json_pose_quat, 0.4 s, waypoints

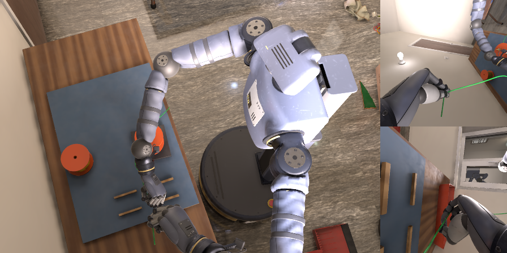R 520 231 901, 48 58 -66, -75 66 3, 0, tips 17 41 106, 20 50 108, 6 45 63, -10 43 56, -22 42 51. L 481 363 1370, 71 -15 -69, -10 95 -31, 0, tips 16 -44 125, 24 -52 126, 7 -48 126, -10 -43 56, -22 -42 51. Base. Camera 429 506 2355, -7 -36 -93, -99 15 1
{"right": {"position": [0.520, 0.231, 0.901], "rotation": [0.369, -0.372, 0.833, 0.182], "gripper": 0.000, "thumb": [0.017, 0.041, 0.106], "index": [0.020, 0.050, 0.108], "middle": [0.006, 0.045, 0.063], "ring": [-0.010, 0.043, 0.056], "little": [-0.022, 0.042, 0.051]}, "left": {"position": [0.481, 0.363, 1.370], "rotation": [0.373, -0.106, 0.914, -0.124], "gripper": 0.000, "thumb": [0.016, -0.044, 0.125], "index": [0.024, -0.052, 0.126], "middle": [0.007, -0.048, 0.126], "ring": [-0.010, -0.043, 0.056], "little": [-0.022, -0.042, 0.051]}, "base": [0.000, 0.000, 0.000]}

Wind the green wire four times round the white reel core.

{"right": {"position": [0.423, 0.218, 0.905], "rotation": [0.391, -0.430, 0.781, 0.227], "thumb": [0.020, 0.060, 0.093], "index": [0.023, 0.032, 0.093], "middle": [0.006, 0.044, 0.064], "ring": [-0.010, 0.042, 0.057]}, "left": {"position": [0.448, 0.349, 1.363], "rotation": [0.381, -0.094, 0.911, -0.125], "thumb": [0.018, -0.069, 0.115], "index": [0.020, -0.038, 0.121], "middle": [0.004, -0.036, 0.119], "little": [-0.021, -0.041, 0.051]}}
